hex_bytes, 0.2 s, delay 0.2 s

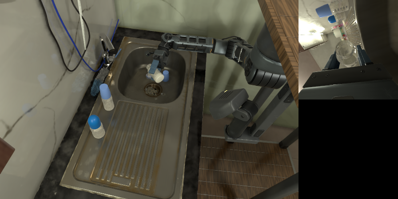R 17 779 723, -36 21 -91, 18 97 15, 52. Camera 868, 0 81 59, 100 0 0

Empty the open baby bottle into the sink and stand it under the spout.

9558928486509084EE7D5
